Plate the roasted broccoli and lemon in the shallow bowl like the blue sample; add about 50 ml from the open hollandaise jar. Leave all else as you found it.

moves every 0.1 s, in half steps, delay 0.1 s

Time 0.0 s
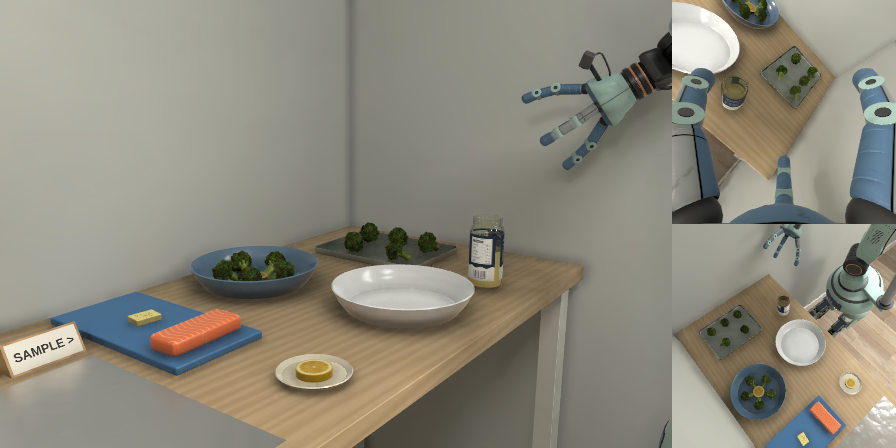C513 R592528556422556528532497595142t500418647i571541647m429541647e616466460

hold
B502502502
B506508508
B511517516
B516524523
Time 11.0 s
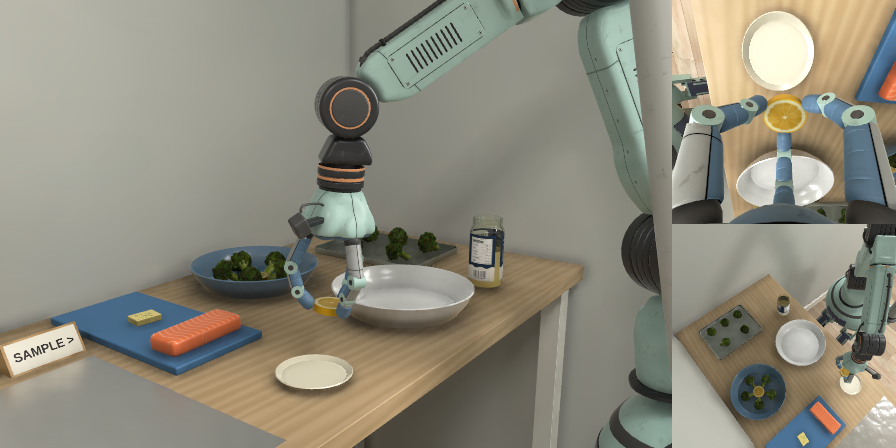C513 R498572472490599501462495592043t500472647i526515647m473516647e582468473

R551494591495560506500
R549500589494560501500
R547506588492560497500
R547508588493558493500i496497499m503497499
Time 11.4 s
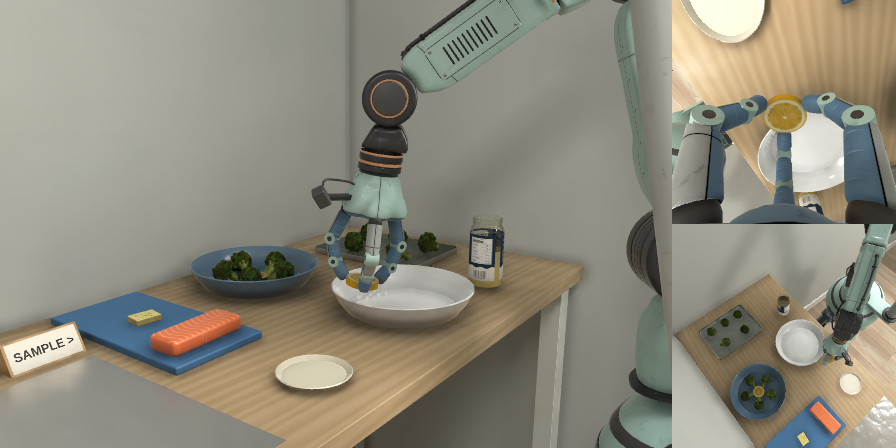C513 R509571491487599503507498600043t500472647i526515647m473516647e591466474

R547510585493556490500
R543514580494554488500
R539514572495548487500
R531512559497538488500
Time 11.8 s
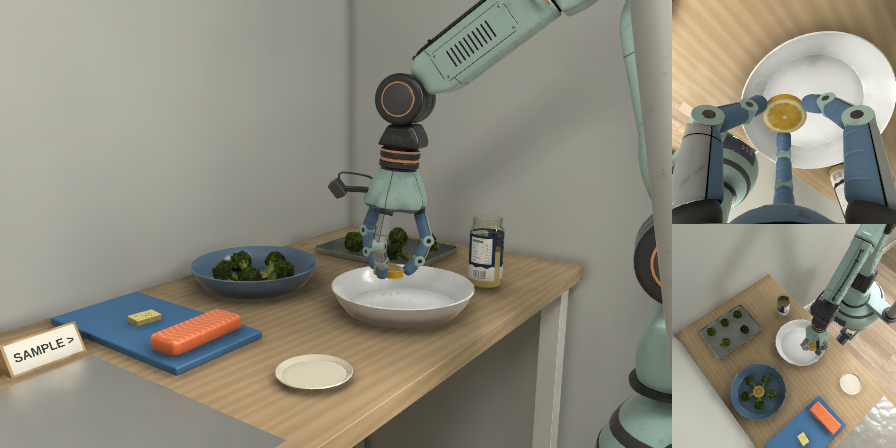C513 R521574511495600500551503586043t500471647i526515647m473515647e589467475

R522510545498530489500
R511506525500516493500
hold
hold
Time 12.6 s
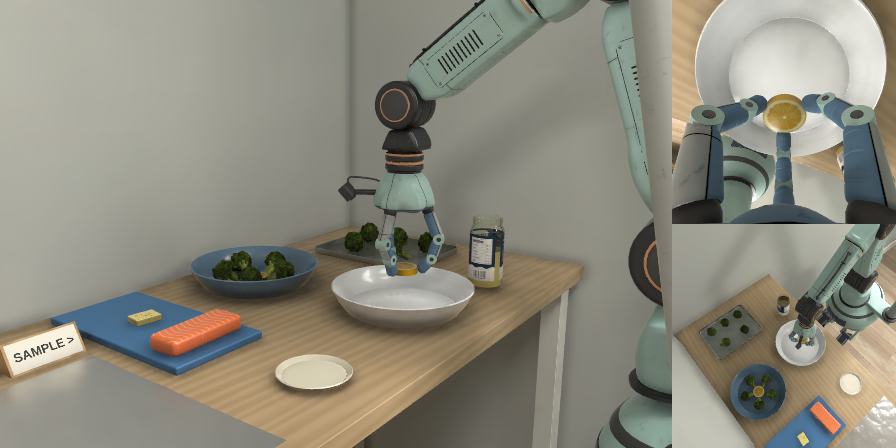C513 R525578517500600500562500578043t500471647i526515647m473515647e584469479

R499552504
R500540503
R500528500
R501514498
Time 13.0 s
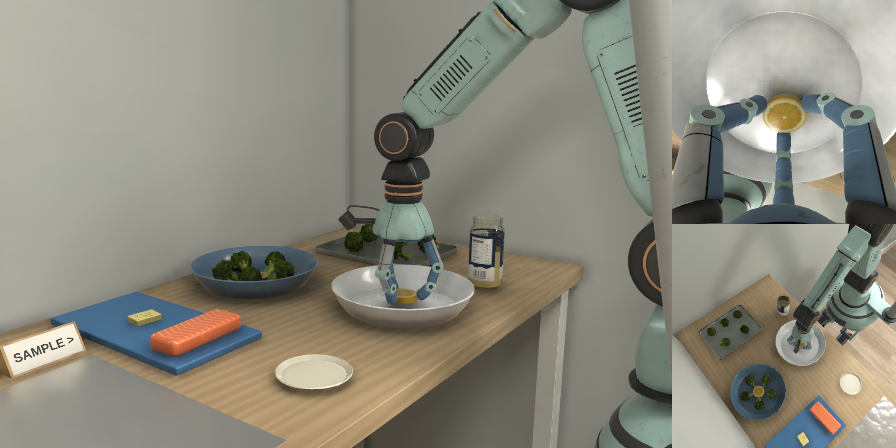C513 R524589519500600500563499578043t500471647i526515647m473515647e579471482

hold
R500500500
hold
Rt500503499i497498499m503499499
Rt500501500i499499500m501500500
Rt500499500i501501500m499500500
Rt500497500i503502500m497501500
Rt500495500i505503500m495502500
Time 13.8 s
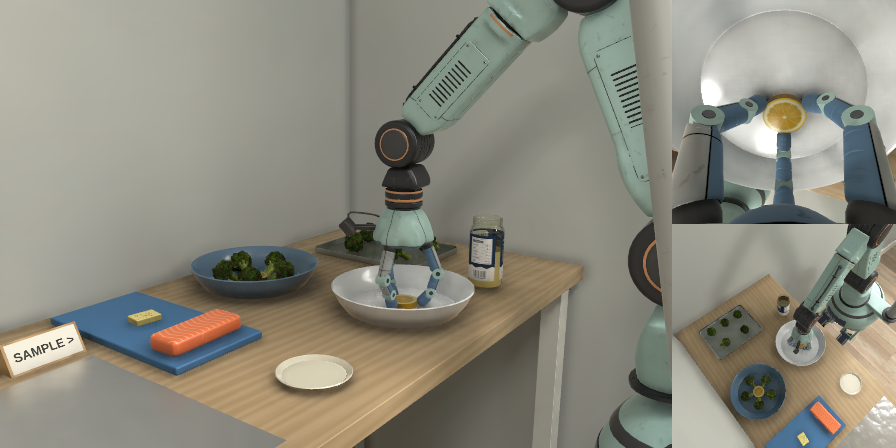C513 R524590518500600501562499578045t500470647i527515647m472516647e579471482

Rt500494500i505503500m495503500
Ri503502500m498502500
hold
R500496500
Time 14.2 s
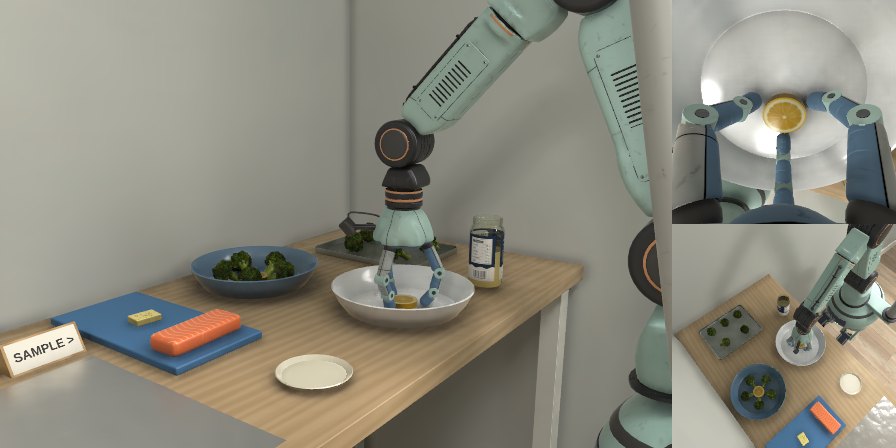C513 R524590518500600501562499578056t500464647i531518647m468518647e579471482

R500476500
R499452502m501500500
R496432512500502503500
R493424530504502505500
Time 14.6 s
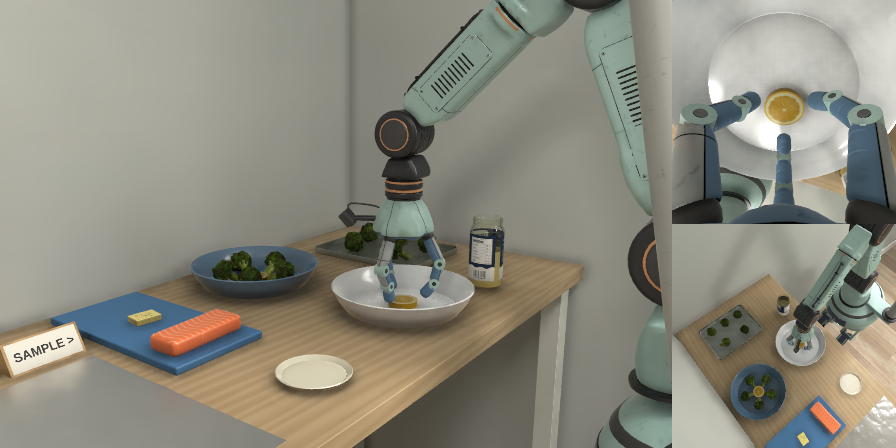C513 R524582519500600501563500578056t500464647i531518647m468518647e583469479

R488444565509500509500
R480470596512500511500
R476484613513500512500
R476490613515500510500
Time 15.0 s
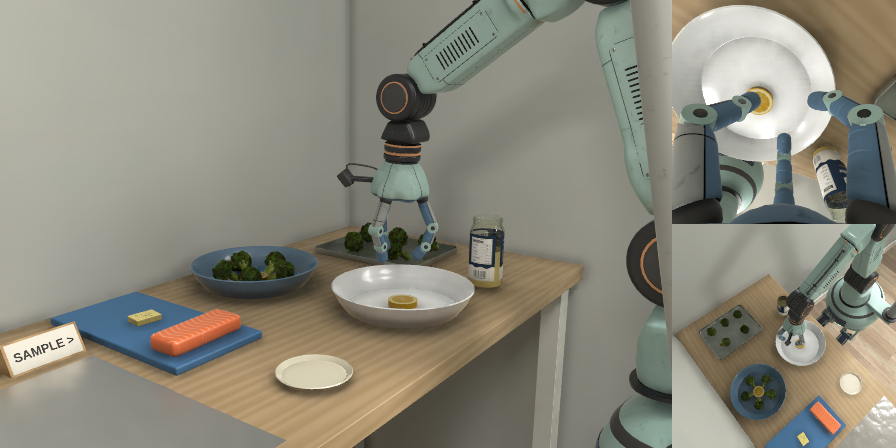C513 R521572535493599507563499578056t500464647i531518647m469518647e583470482

R477494614513500509500
R476500616511500508500
R475504617509500504500
R474506615506500499500
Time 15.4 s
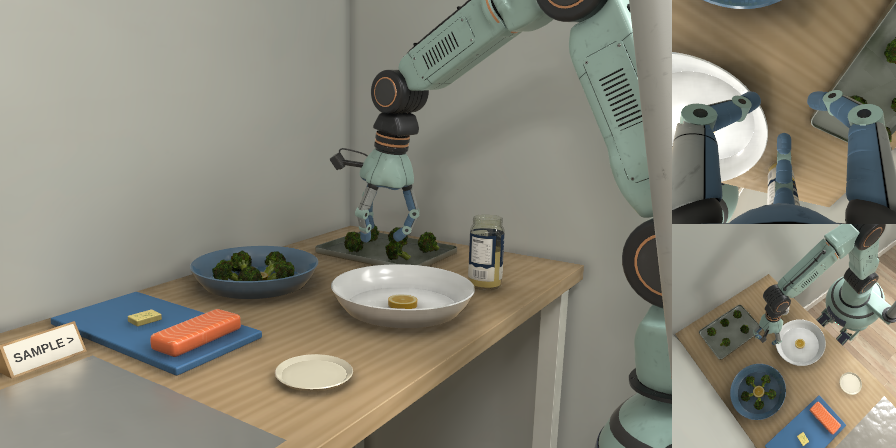C513 R516570560487598515563496577056t500464647i531518647m469518647e575476493

R474508615
R476512616502502497500
R477514607502502494500
R478514595500500493500
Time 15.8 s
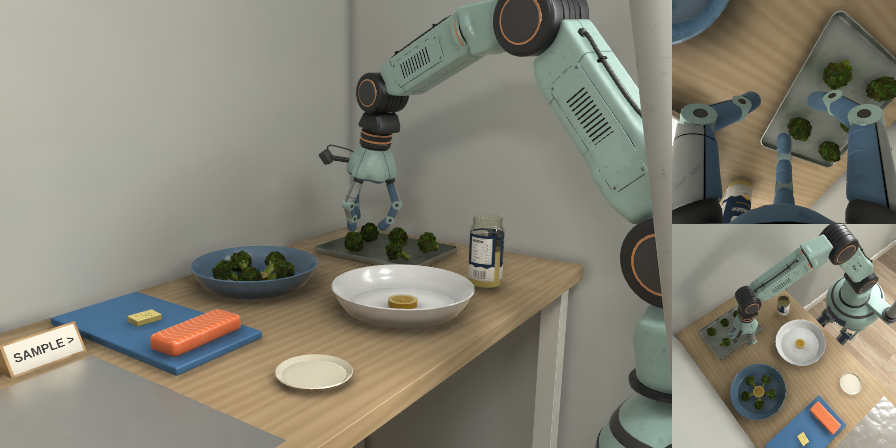C513 R512572585490598516564494577056t500464647i531518647m469518647e566489510

R482510576
R486508557500500497500
R492504531501500498500
hold
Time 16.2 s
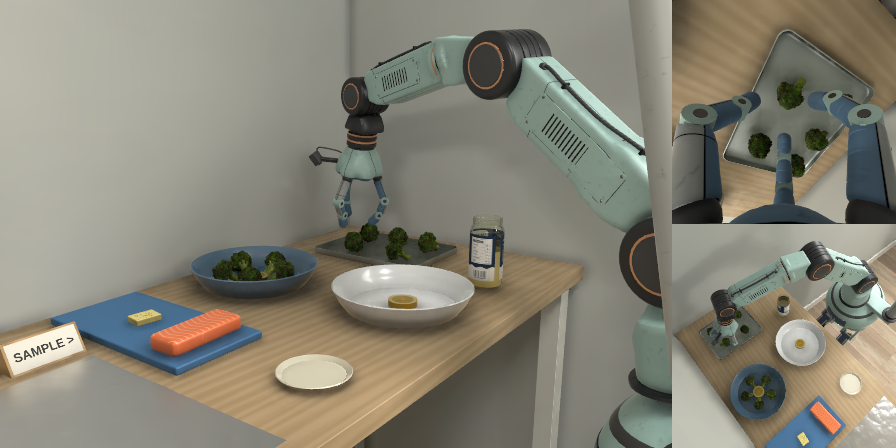C513 R509573601494599515563492577056t500464647i531518647m469518647e561502521

hold
hold
R503520502500492500500
R505542503501484498500
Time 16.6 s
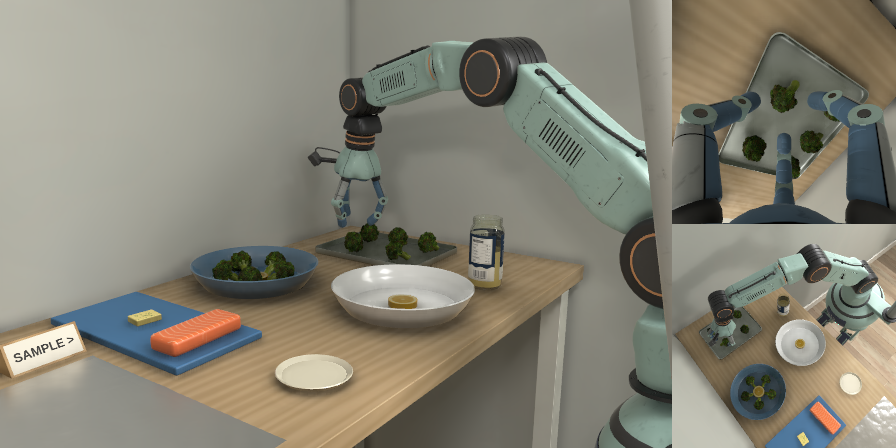C513 R509575601493599516562492578056t500464647i531518647m469518647e561502521

R504550505501484498500
R502546504502490501500
R500538503
R498526503500498500500
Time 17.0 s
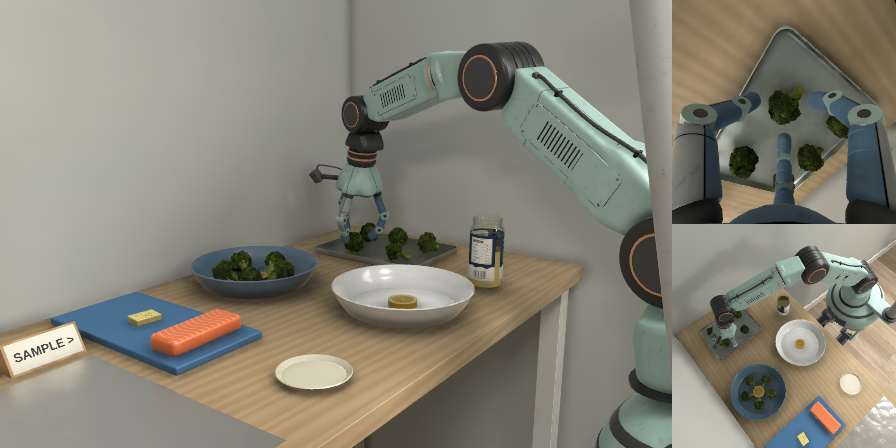C513 R509584602492598516555491583056t500464647i531518647m469518647e560504522

R498516503
hold
hold
hold
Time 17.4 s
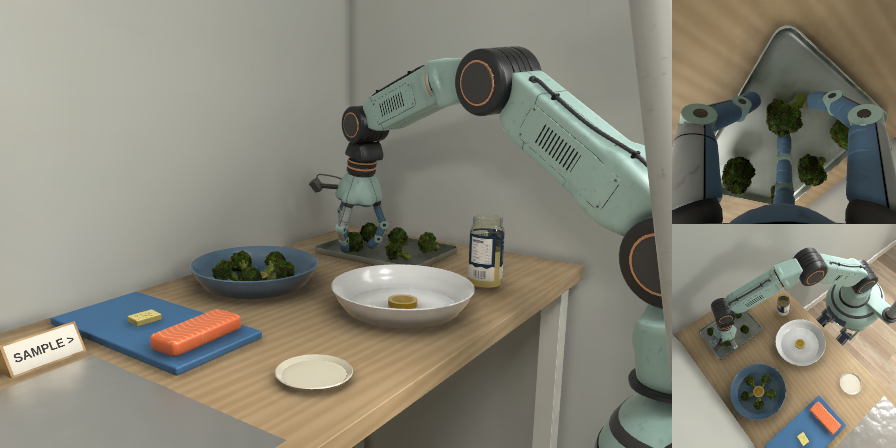C513 R509587603492598516555491583056t500464647i531518647m469518647e560505523

Rt500512500i489494500m511494500
hold
Rt500513500i489493500m511493500
Rt500512500i489493500m511493500
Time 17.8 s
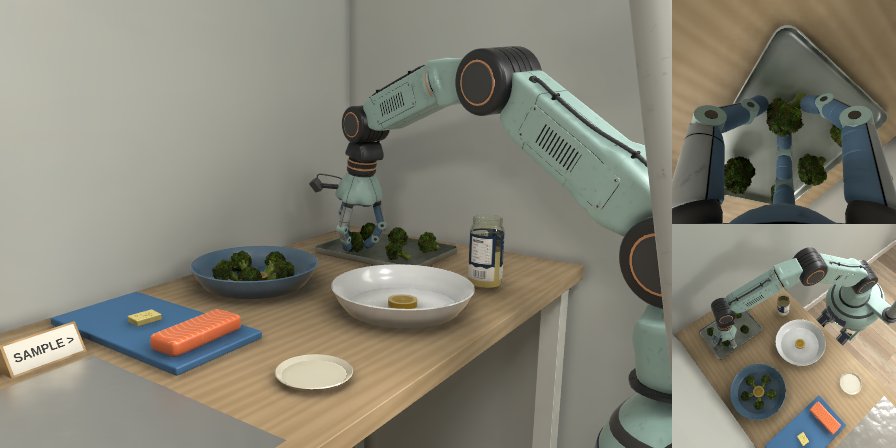C513 R509587603492598516555491583036t500475648i523514648m477513648e560505523

Rt500503498i495497497m504497497
Rm504497496
R501492498
R503468495i496497498m505498498
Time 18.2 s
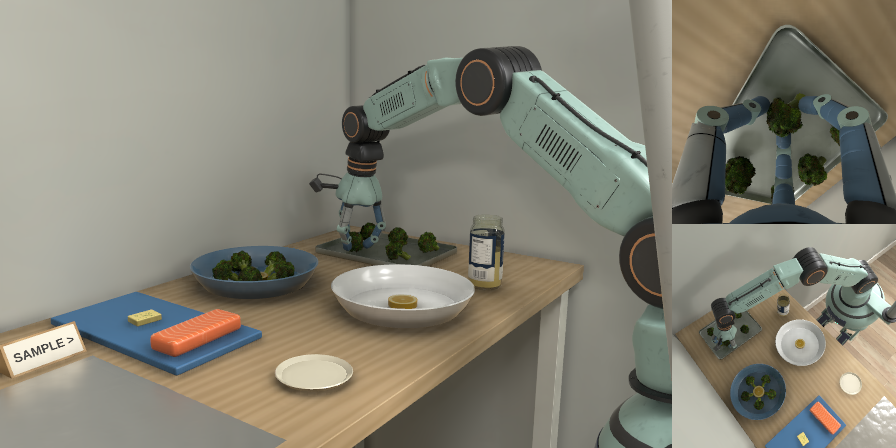C513 R509586603492598516555491583036t500474647i523513646m477513646e560504523

R507444487500496500500m505499499
R509426477503490500500
R516434460504476498500
R523456440505456496500
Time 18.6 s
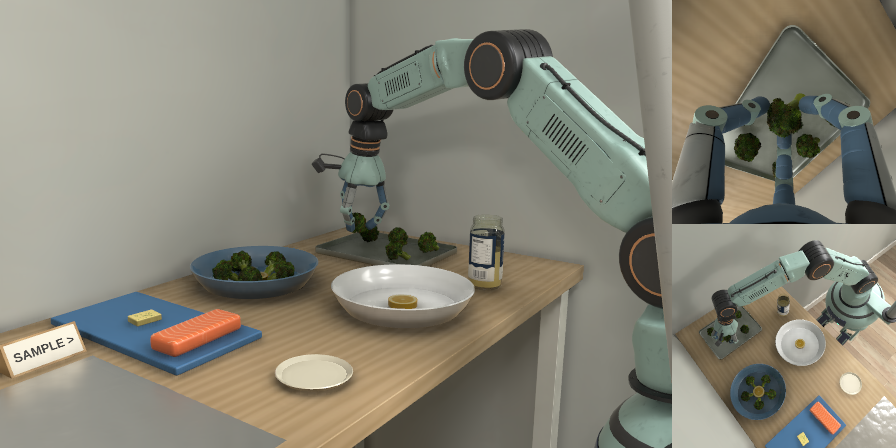C513 R511573597491598517546489588036t500474646i523513647m478513647e564495517

R529478429508442496500
R530490428508440496500
R530496428508440496500
R528498427506440495500
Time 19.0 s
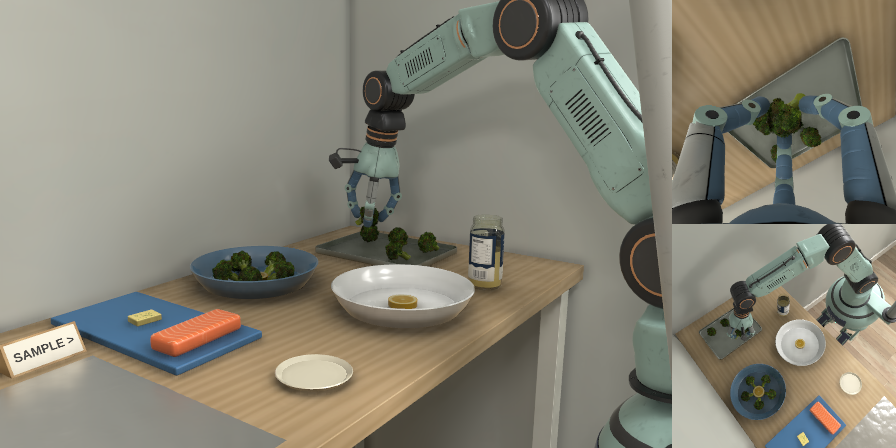C513 R517570581487597518503482598036t500474646i523513647m478513647e572482503

R528498427505438494500
R526500430501440491500
R527502431499440492500
R527504431497440493500
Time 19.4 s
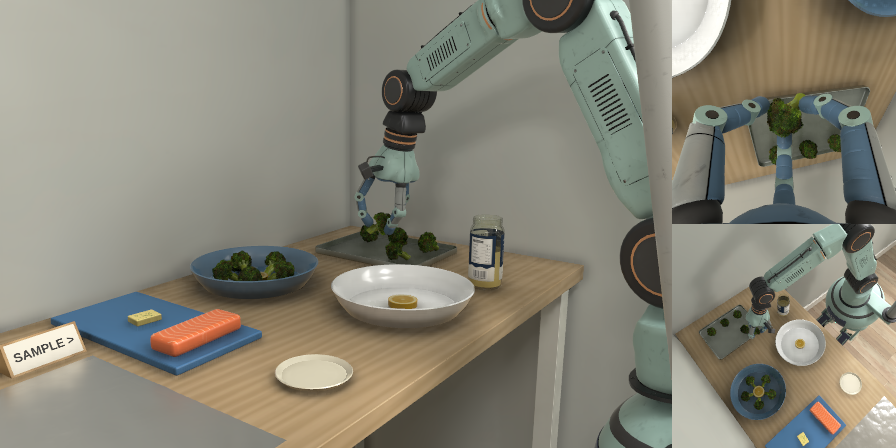C513 R523570565485598513458481589036t500474646i523513647m478513647e578474493

R527504431496440492500
R529506429495438494500
R525506431492438494500
R526508433491440496500
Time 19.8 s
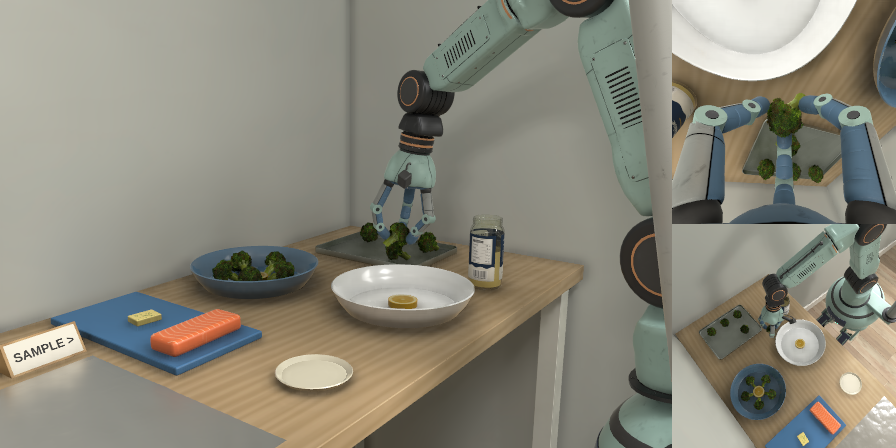C513 R529572549486599503421487560036t500474646i523513647m478513647e583471486

R525510434490442497500
R523508440490446497500
R520508448490454500500
R516506460492462501500
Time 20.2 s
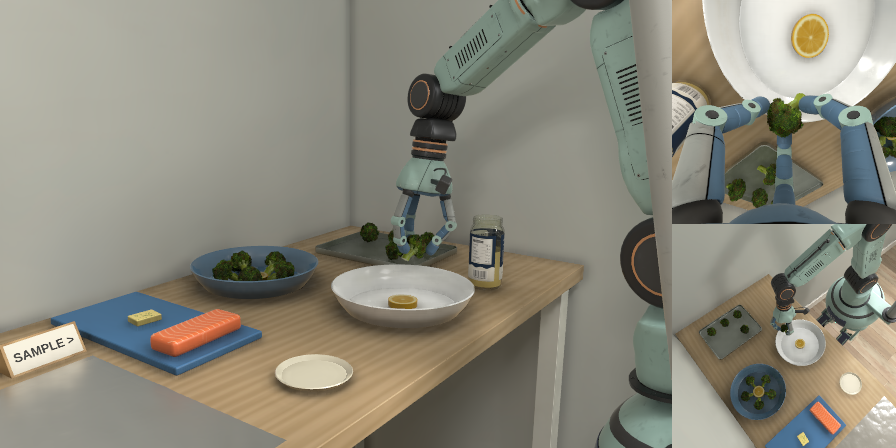C513 R534574535488599490404491525036t500474646i523513647m478513647e586469482

R511504474494476501500
R504502488496490499500
hold
hold
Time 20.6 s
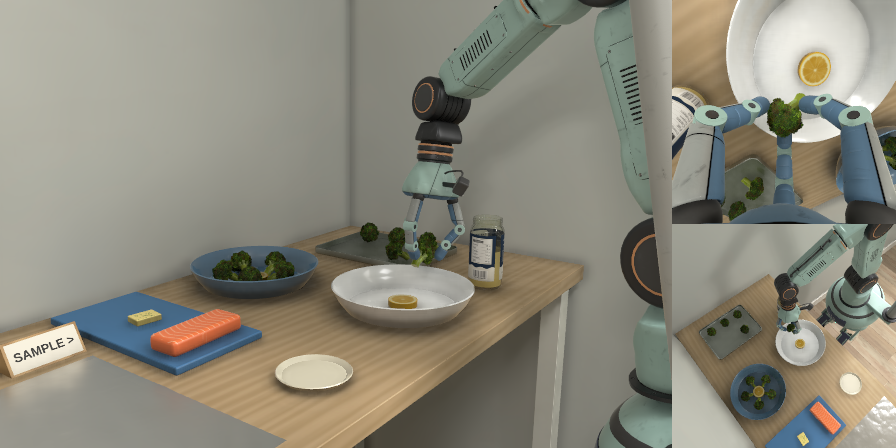C513 R535574532489598486401491515036t500474646i523513647m478513647e586469481

hold
R501520496500504500500
R501538491501508498500
R500544490i495498498m504497498
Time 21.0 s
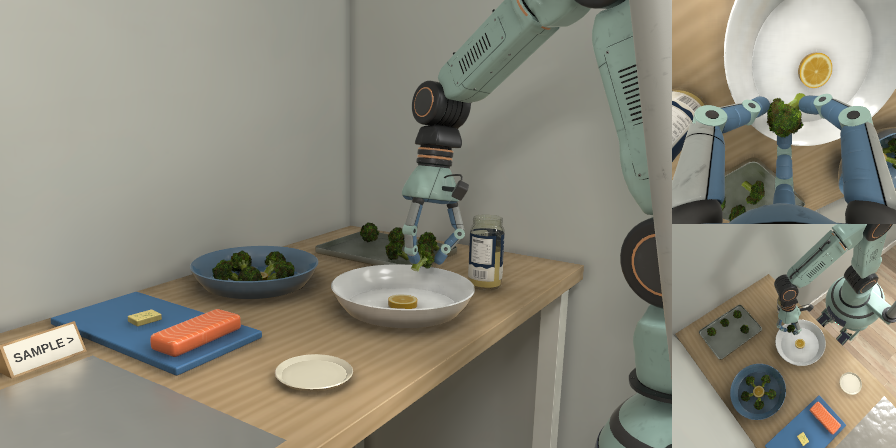C513 R535578531489598486402492517036t500474646i523513647m478513647e585469483

R499542492502504501500
R497534493
R498524496
R498512499
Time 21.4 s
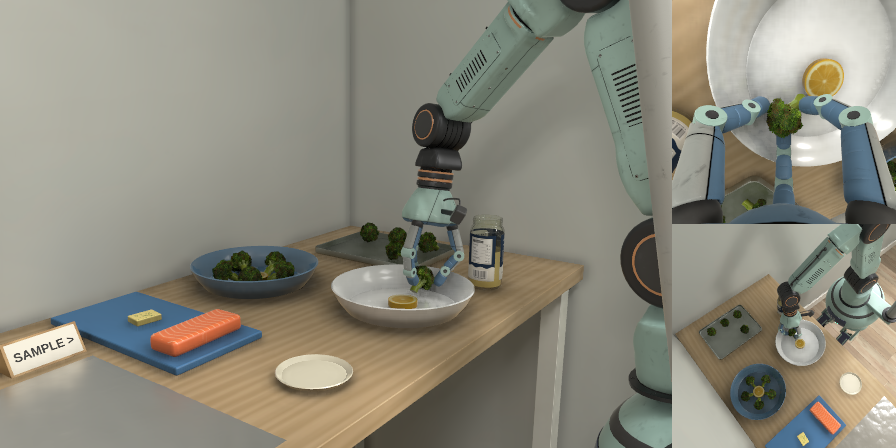C513 R534586529489599487402491519036t500474646i523514646m477513646e583470485

hold
hold
Rt500502499i497498499m503499499
Rt500501500i499499500m501500500
Rt500499500i501501500m499501500
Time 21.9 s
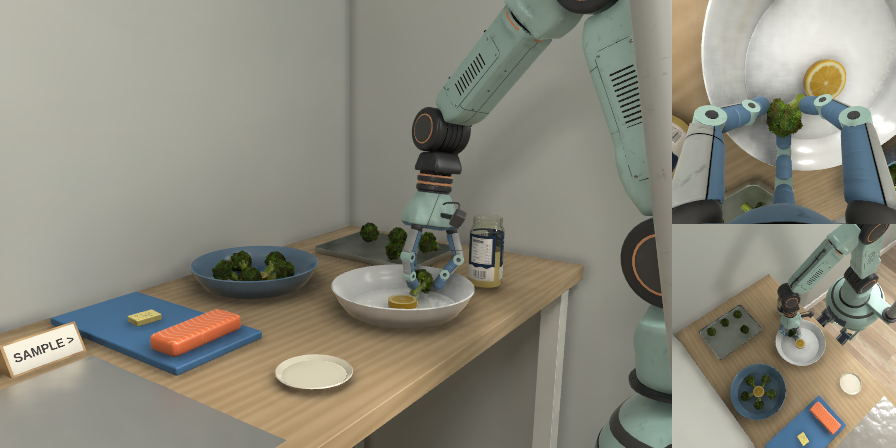C513 R534586529489599487402491519037t500474646i523514647m477513646e583470485

Rt500497500i503502500m497501500
Rt500495500i504503500m496502500
Ri503502500
Rt500497500i502501500
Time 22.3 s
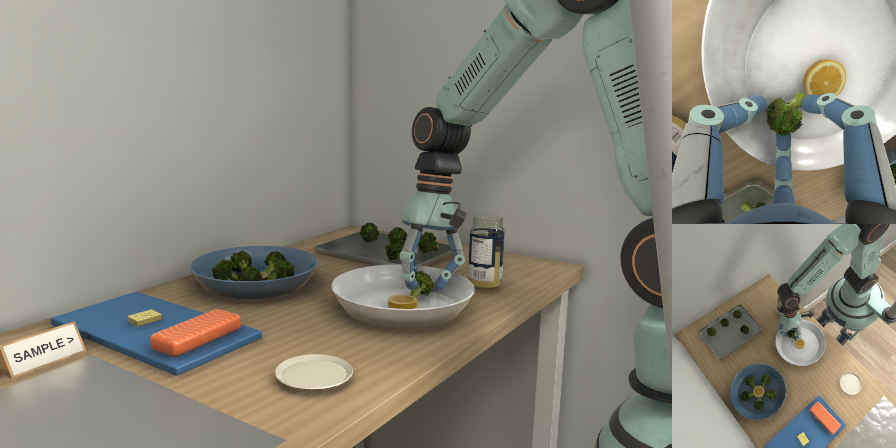C513 R534586529489599487402491519045t500470647i527516647m473515647e583470485

Rt500498500m499501500
R500496500i501500500m499501500
R502476504
R504450508
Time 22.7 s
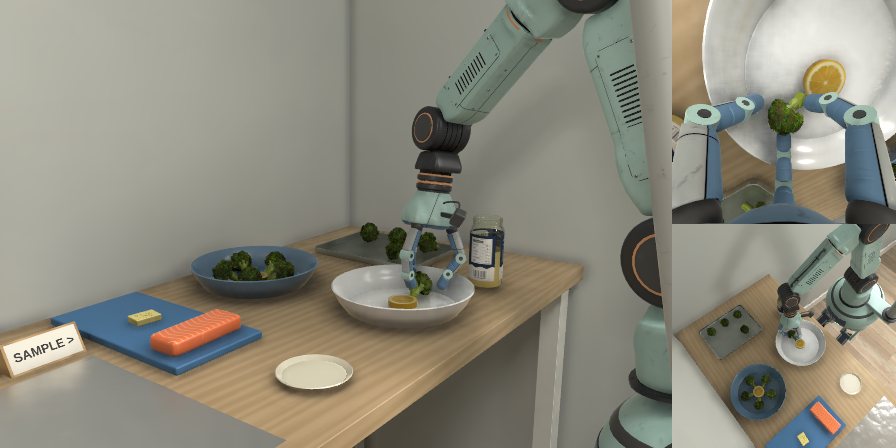C513 R535583530489599487402491519048t500468647i528516647m472516647e584470484

R505428521504496501500
R501420540509492501500
R491432570518482506500
R480452596527472507500
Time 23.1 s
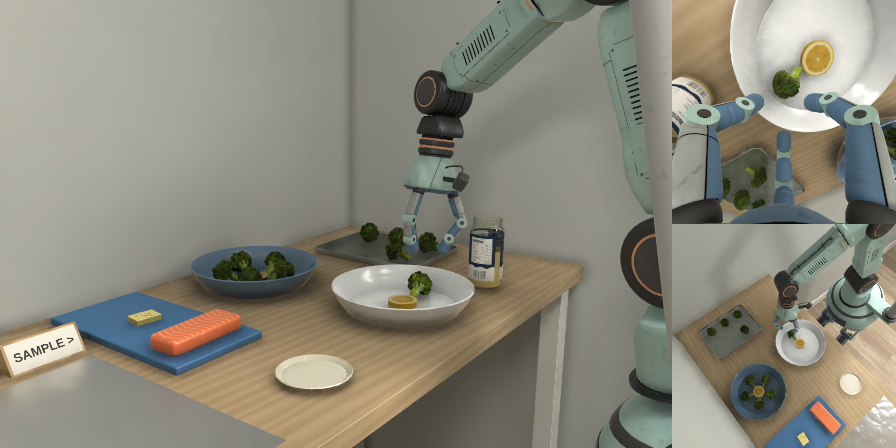C513 R535568539487599494401488511048t500468647i528516647m472516647e587468480

R481466612531468505500
R488478617531466505500
R504492618528464503500
R520506616523464499500
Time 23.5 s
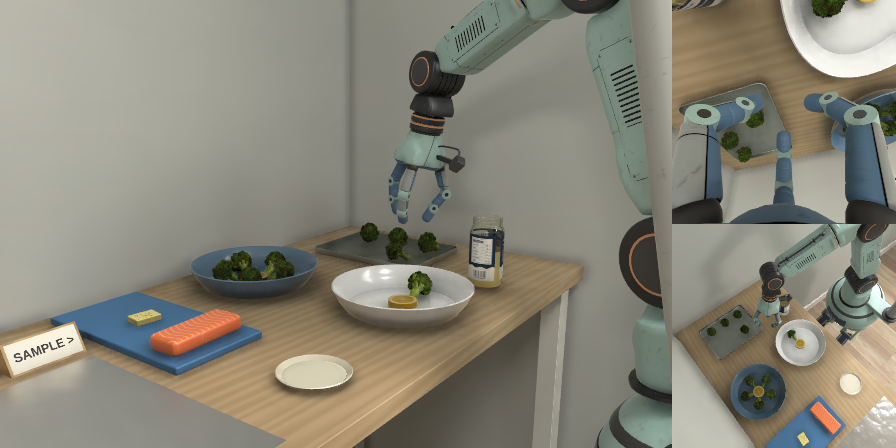C513 R533563564484598511403486483049t500468647i528516647m472516647e584471488

R536520614517464497500
R548532611512464497500
R553536597508468496500
R553536585505472496500
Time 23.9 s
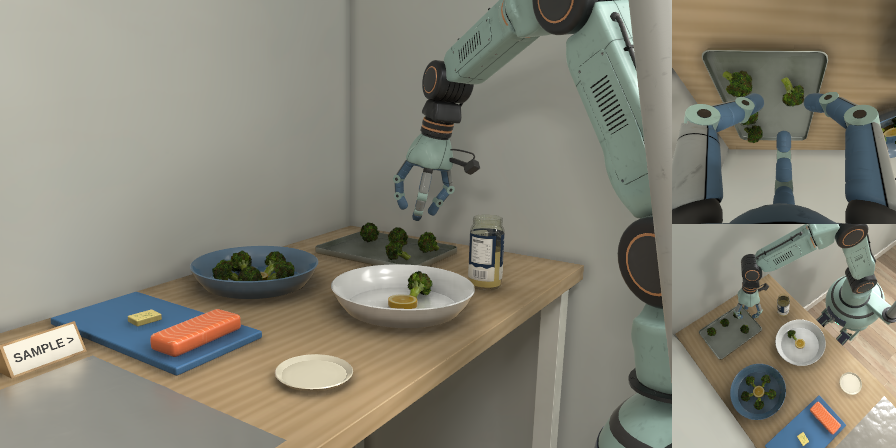C513 R542568587483597515410491457049t500468647i528516647m472516647e581478502

R545534567502478497500
R535526550502482497500
R519514528
hold
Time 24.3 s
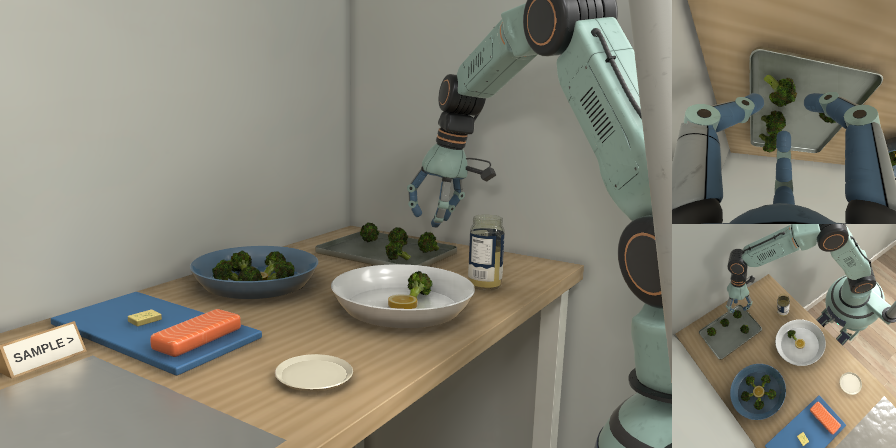C513 R550573599483598513417493445049t500468647i528516647m472516647e582483512

hold
hold
R498522499t500496500i503502500m497502500
R493542500
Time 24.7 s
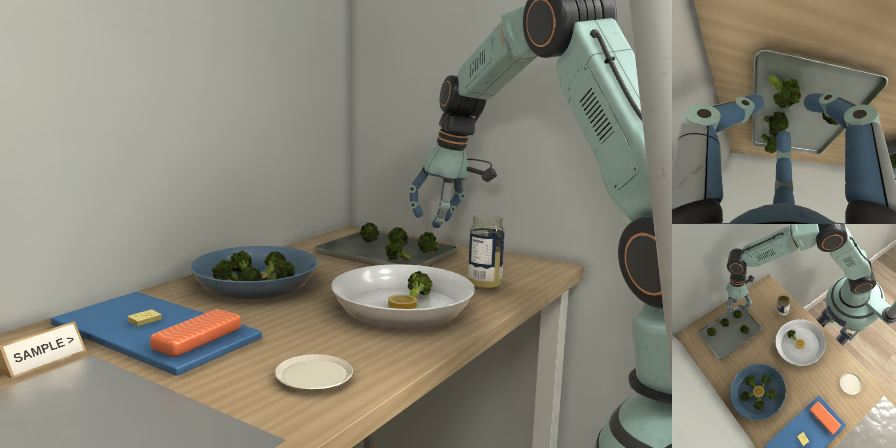C513 R550575598483598514417493445050t500467647i528517647m471516647e582483513

R492550501
R493548503
R495538504
R495528504
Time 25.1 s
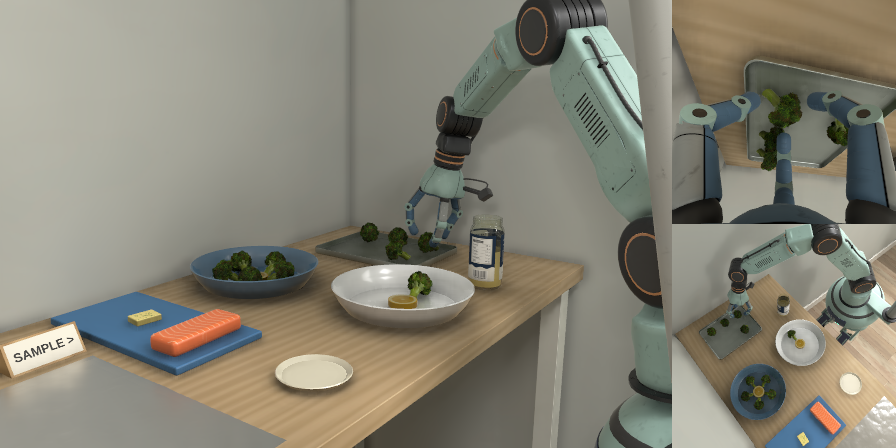C513 R548585599483598514417493445056t500464647i531518647m469518647e580487516

hold
R500504500502500501500
R500500500
hold
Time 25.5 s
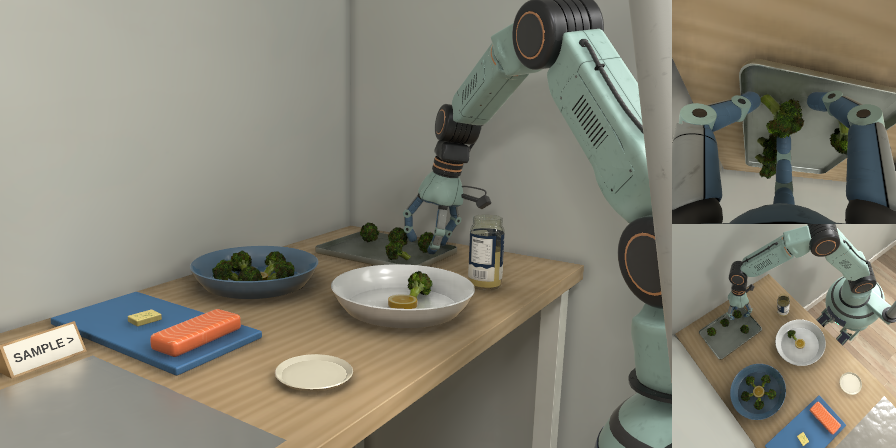C513 R548587599483597514417493445056t500464647i531518647m469518647e580487517

hold
hold
Rt500512500i490494500m511494500
hold
Rt500512500i489493500m511494500
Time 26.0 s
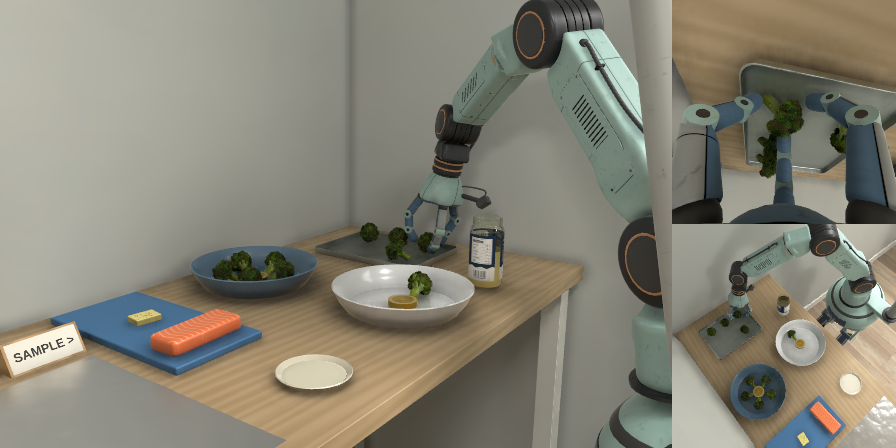C513 R548587600483597514417493445040t500472647i524514647m475514647e580487517

Rt500504500i489493500m500500499
Rt500503498i496497497m505496497
Rt500503498i496497497m507496497
R501490498i498497497
